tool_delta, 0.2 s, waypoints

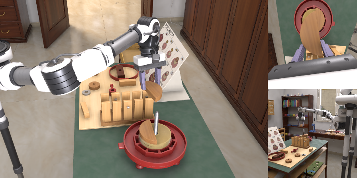R 74 588 900, 8 98 -16, -90 0 -44, 51. Base. Camera 858, 1 56 83, 100 -2 0

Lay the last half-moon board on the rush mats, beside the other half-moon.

R548478506497501522490
